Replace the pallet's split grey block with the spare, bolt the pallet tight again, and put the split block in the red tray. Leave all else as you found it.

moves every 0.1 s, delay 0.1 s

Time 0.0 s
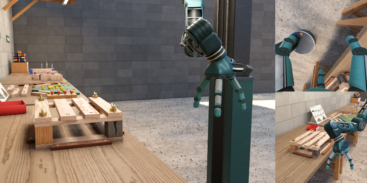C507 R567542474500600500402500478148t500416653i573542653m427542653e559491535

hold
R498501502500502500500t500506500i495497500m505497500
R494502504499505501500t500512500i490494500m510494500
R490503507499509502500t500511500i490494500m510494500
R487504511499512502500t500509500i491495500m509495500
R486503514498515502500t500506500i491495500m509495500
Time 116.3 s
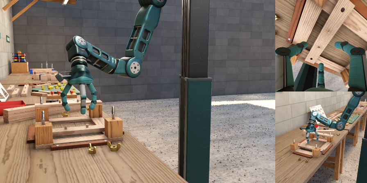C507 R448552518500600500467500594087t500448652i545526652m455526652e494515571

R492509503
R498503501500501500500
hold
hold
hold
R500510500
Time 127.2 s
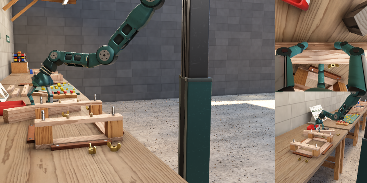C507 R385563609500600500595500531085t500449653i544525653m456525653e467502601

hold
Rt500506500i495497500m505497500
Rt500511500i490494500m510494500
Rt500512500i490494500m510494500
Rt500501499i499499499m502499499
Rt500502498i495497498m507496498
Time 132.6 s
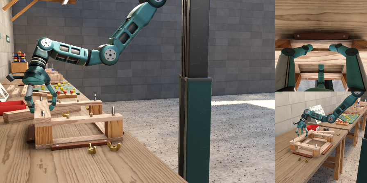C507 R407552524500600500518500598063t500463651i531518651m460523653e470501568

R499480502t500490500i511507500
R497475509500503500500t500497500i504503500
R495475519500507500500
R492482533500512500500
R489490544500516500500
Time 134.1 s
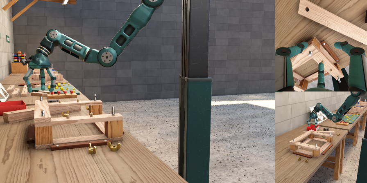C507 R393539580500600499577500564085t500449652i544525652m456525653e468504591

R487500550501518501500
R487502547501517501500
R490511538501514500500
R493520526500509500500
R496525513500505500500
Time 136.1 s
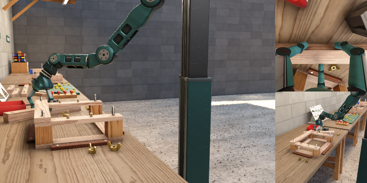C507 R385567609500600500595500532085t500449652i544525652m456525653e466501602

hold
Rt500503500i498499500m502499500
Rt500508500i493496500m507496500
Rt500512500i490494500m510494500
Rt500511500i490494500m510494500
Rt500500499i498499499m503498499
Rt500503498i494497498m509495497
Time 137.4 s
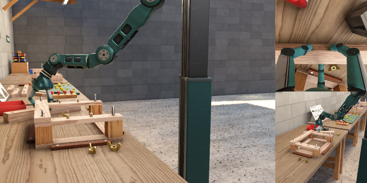C507 R385567609500600500595500532063t500463651i532518651m461522652e466501602

R500486500
R501472497500499501500
R504460493500497500500
R509456484500494500500
R513459475500490500500
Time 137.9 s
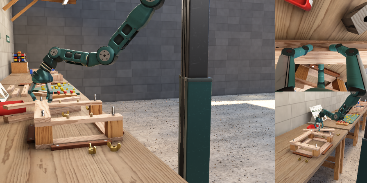C507 R385556608499600500594501534061t500464651i530517651m460523652e467502601

R518467466500487499500
R521476459500485499500
R523484455500483499500
R524490455500482499500
R524495454500482499500
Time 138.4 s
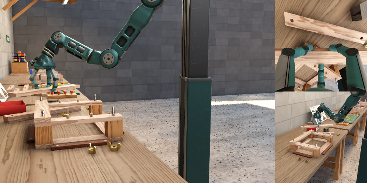C507 R395540590499600500583500555061t500464651i530517651m460523652e472506594

R524499454500482499500
R524500453499482500500
R524499453499482500500
R524500454500482499500
R524500454500482499500
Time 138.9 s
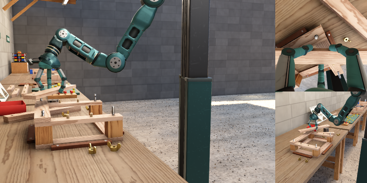C507 R408539565499600500560500580061t500464651i530517651m460523652e478510586

R524502454499483499500
R524503454499483500500
R524505455500482500500
R523507458500483500500
R517511468499488499500
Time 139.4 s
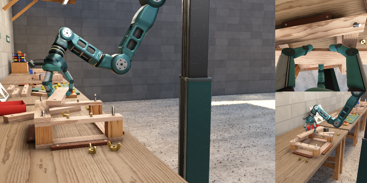C507 R421541540499600501531500595061t500464651i530517651m460523652e483512577

R510513479499492499500
R505509491
R501503498
R500500501
hold
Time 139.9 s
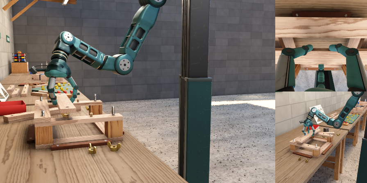C507 R426546530500600500518500598061t500465651i530517651m460523652e485512574

hold
R500501501
R500502501500500499500
R500504501
R500506501
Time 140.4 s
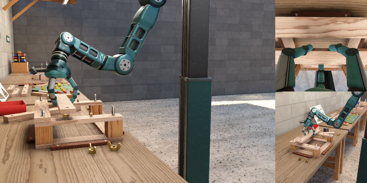C507 R426546530501600500518500598061t500465651i530517651m460523652e485512574

R501508500
R500509500
R500509500
R500508500
R500505500
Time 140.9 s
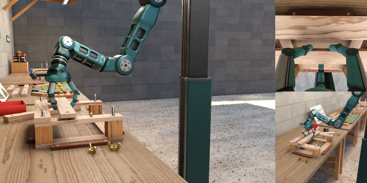C507 R426551530501600500518500598061t500465651i530517651m460523652e486513574

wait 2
Rt500505499i493496498m518490496
Rt500497500i501501500m509495498
Rt500488501i510506501m499500500
R500498500t500486501i513508501m496502500
R500489500t500487501i513508501
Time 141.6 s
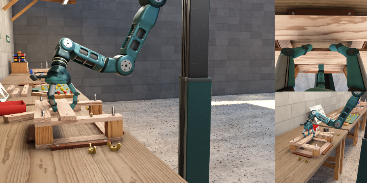C507 R426552530501600500518500598066t500460652i533519651m460523652e486513575

R499480501t500494501i508504501
R496473508501502500500t500499500i502501500
R491472517501506500500
R484481531500512500500
R478493543500517500500
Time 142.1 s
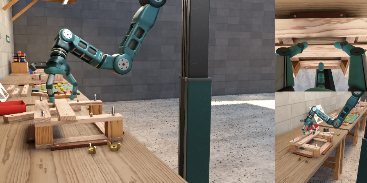C507 R425541534501600501522499598085t500449652i544525652m457525652e483511574

R475499549500519499500
R474500550500519500500
R473500550500520501500
R474500550501520501500
R474500549501519500500
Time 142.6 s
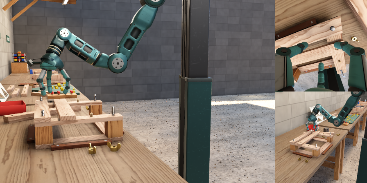C507 R411539559501600499553500585084t500450652i544525652m457525652e479511584

R474500549500519500500
R473501550500519501500
R473502550501519501500
R474505550501519500500
R475509548501519501500
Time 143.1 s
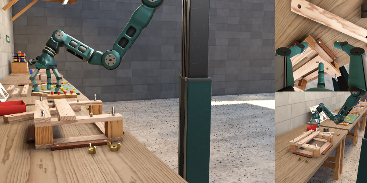C507 R397540586501600499580500560084t500450652i544525652m456525652e472507593

R476517545501518501500
R479525540501516501500
R486528527500511501500
R493526513500505501500
R498517504
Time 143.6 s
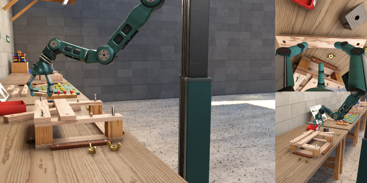C507 R386550608501600499594500534084t500450652i544525652m456525652e466501601

R500506500501500501500
hold
hold
hold
R500509500
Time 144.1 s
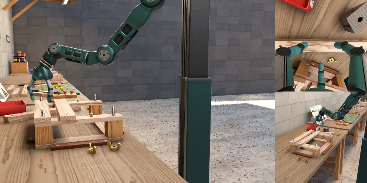C507 R385554609500600500595500532084t500450652i544525652m456525652e466502602

R499519500500501500500
R500528500
R500532500500501500500
R500528500
R500520500
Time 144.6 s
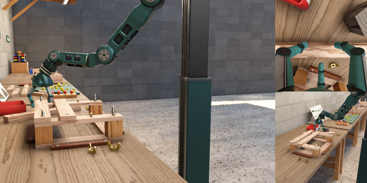C507 R385565609500600500595500531084t500450652i544525652m456525652e466501602

R500510500
R500503500
hold
hold
Rt500506500i495497500m505497500
Rt500511500i490494500m510494500
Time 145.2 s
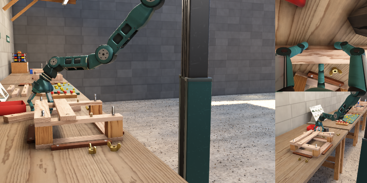C507 R385571609500600500595500531084t500450652i543525652m457525652e465501602

Rt500512500i490494500m510494500
Rt500502500i498499500m502499500
Rt500503499i495497499m508495498
Rt500507498i489494497m515491496
R499500500t500510497i487493496m517490495
R498500501t500512497i485492496m520489494
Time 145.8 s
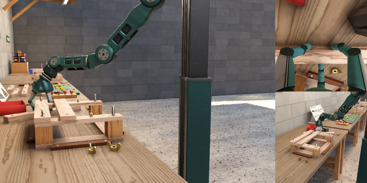C507 R385571609500600500595500531067t500459652i535520652m462522652e466501602

R498496501m519489495
R499491501
R501479499
R504463497500499500500
R508452491500496500500
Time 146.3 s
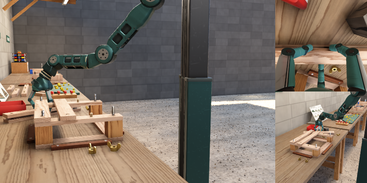C507 R384568609500600500595500531061t500464651i530517651m461523653e466501602

R514451483500493499500
R521457475500489499500
R527466468500486499500
R532476462500484499500
R535484458500483499500
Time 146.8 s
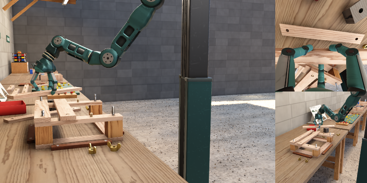C507 R393544599499600500589500545061t500465651i530517651m460523653e472506598

R536491457500482499500
R536497456499481499500
R536500457499481499500
R536500457499481499500
R536500456500482499500
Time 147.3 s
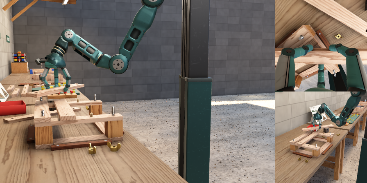C507 R412539577499600500570500572061t500465651i530517651m460523653e483513590

R536500456500482499500
R536501457499482499500
R537501457499482499500
R536503458500482500500
R535506458500482500500
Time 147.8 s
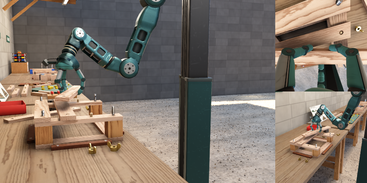C507 R429539556500600500545500589061t500465651i530517651m460523653e493517583

R530510464499485499500
R522514475499489499500
R512513486499494499500
R504506494
R501501499500499500500
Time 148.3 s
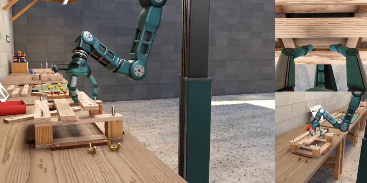C507 R445545537500600500519500598061t500465651i530517651m460523653e500519580

R500499501500500500500
hold
hold
hold
R499501500500499499500
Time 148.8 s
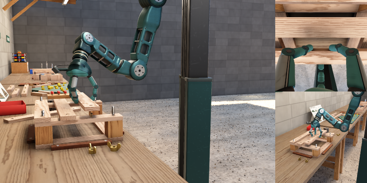C507 R445545537500600500519500598061t500465651i530517651m460523653e501519580

R499503500500499498500
R500505500
R500506500
R500508500501500500500
R500509501
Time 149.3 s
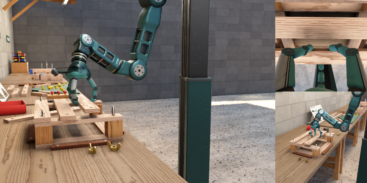C507 R445548537502600500518499598061t500465651i530517651m460523653e500519581

R501510501
R500509500
R500505500
hold
hold
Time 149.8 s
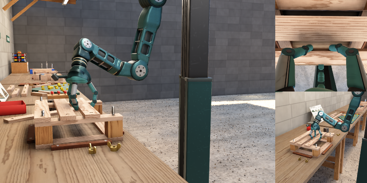C507 R445552537502600501518499598061t500465651i530517651m460523653e502519581

Rt500505499i492496498m518489496
Rt500497500i501500500m510494498
Rt500488502i510506502m500500499
R500498500t500486502i513508502m496502500
R500489500t500487501i513508501
R499480501t500494500m496502500
R494475508500503500500t500498500i503501500m499501500
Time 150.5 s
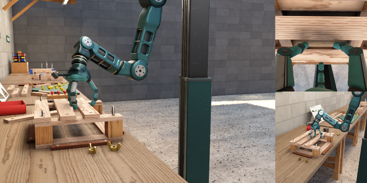C507 R445549537502600501518499598083t500450653i543525653m457525653e501519581

R487475516500507500500t500501500
R477482527500512500500t500501500
R470491536500515500500
R466496541500517500500i499500500
R465499542501517500500
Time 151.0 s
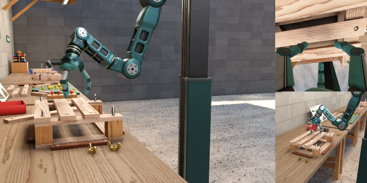C507 R435540550502600500536499593085t500450653i544526653m456525653e494517582

R466500541501517500500
R466501541500518501500
R466500541500518501500
R466500541501517501500
R466500541501517501500
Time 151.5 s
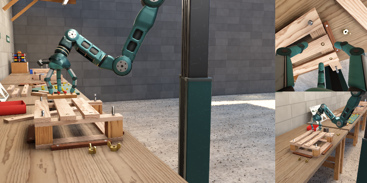C507 R416540572502600499564499576085t500450653i544525653m456525653e485514588

R466501541501517501500
R466502541501517501500
R466504540500517501500
R467509540500517501500
R468515539501517501500
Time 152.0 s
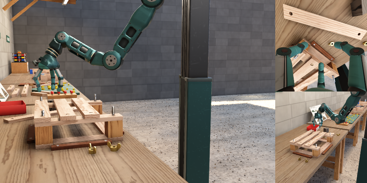C507 R397541594501600499585500552085t500450653i544525653m456525653e474508596

R472524534501515501500
R477531528501512501500
R486532517500507501500
R493527507500503501500
R498517501501501501500
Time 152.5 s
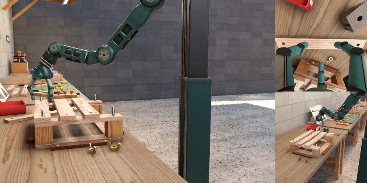C507 R386555609501600499594499533085t500450653i544525653m456525653e466501602

hold
hold
hold
hold
R500509500
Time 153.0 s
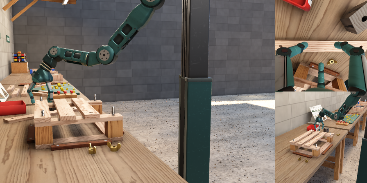C507 R385558609500600500595500532085t500450653i544525653m456525653e466502602

R500519500
R500528501500501500500
R499531501
R499528501
R499520500
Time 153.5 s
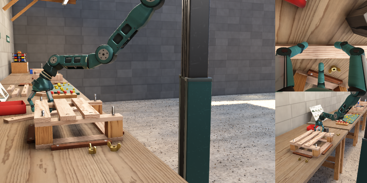C507 R385570609501600500595499532085t500450653i544525653m456525653e466501602

R500510500
hold
hold
Rt500503500i498499500m502499500
Rt500508500i493496500m507496500
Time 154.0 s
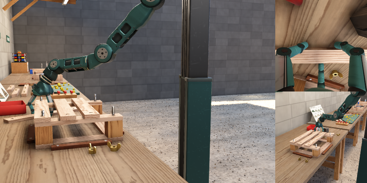C507 R385574609500600500595500532084t500450653i544525653m456525653e464500602

Rt500512500i490494500m510494500
Rt500511500i490494500m510494500
Rt500502499i497498499m504498499
Rt500504498i493496498m511494497
Rt500509497i488493496m517490495
hold
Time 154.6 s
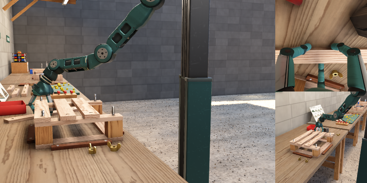C507 R385574609500600500595500532067t500460652i535520652m462522652e464500602

Rt500511498i487493497m520488495
R499500501i487493496m519489495
R498499501t500510498
R499493501
R499485500
R500475500
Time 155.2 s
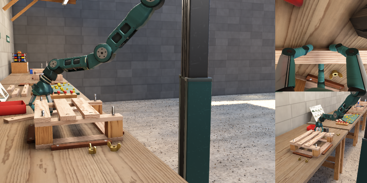C507 R385573610500600500595500532061t500465651i530517651m460523653e464499602

R501466499
R504455497500499500500
R508448494500497500500
R517451486500493500500
R527459477500489499500
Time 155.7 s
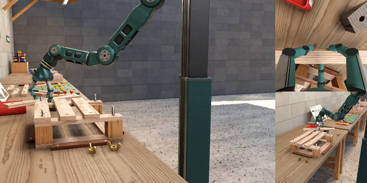C507 R386553608499600500594501533060t500465651i530517651m460523653e468503601

R537473469500486499500
R542484465499484499500
R544494463499483499500
R544498463500483499500
R544501462500483499500
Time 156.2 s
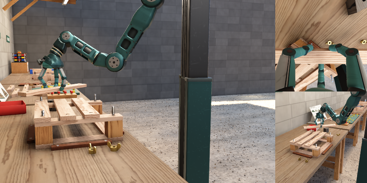C507 R405540593499600500583501556060t500465651i530517651m460523653e479511596

R544501462500482499500
R545501462500482499500
R545500462499482499500
R545500462499483499500
R544500462500483499500
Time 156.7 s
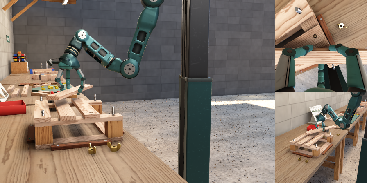C507 R429540573499600501561500579060t500465651i530517651m460523653e495518589

R544501463500483499500
R544501463499482499500
R544500463499482499500
R543499464500484499500
R536500470500487499500
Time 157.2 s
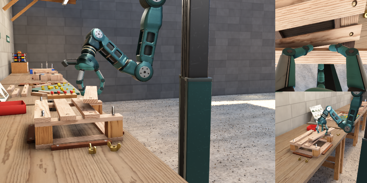C507 R452540553499600501533500594060t500465651i530517651m460523653e509521587

R526500478499490499500
R514500488499494499500
hold
hold
hold
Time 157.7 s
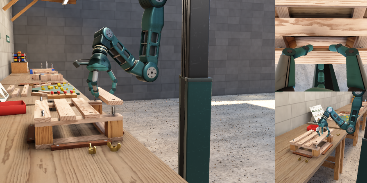C507 R464540543500600501518499598060t500465651i530517651m460523653e514521587

hold
R500501500499500498500
R499503500
R499505500500500498500
R500507500
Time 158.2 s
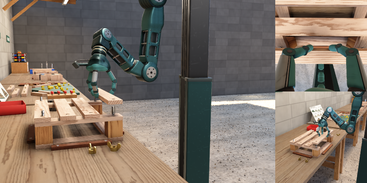C507 R464541543502600500518500598060t500465651i530517651m460523653e514521587

R500512500
R500517500
R500520501
R501520501
R501512500
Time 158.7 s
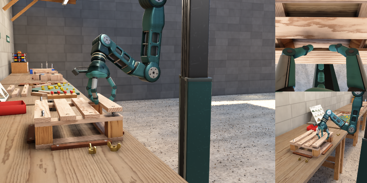C507 R464548544503600500518499598060t500465651i530517651m460523653e517522589

R500504500
hold
R500500500
Rt500506498i491495498
Rt500502499i496498499m515491497
R500499500t500494501i504503501m507496499
Rt500489501i510506502m501500500
R500498500t500488501i511506502m500500499
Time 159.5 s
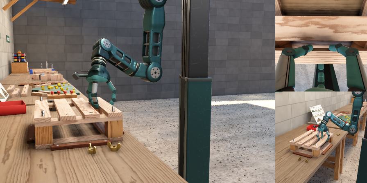C507 R464551544503600500518500598062t500464651i530517651m460523653e518522589

R500490500t500491500i510506501
R500481498t500496500i504502500
R502478490500497500500t500500501
R506479480500494500500t500501501i499499500
R510484467500490500500t500501500m500500501
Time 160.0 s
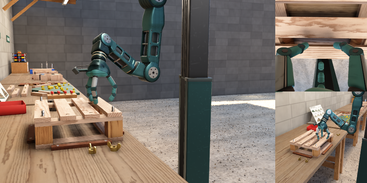C507 R465545542502600500517500599079t500452652i542524653m460523652e515521587

R513489456500486501500
R514494451500485500500
R514496451499485500500
R514498451499485500500
R515499451499485500500
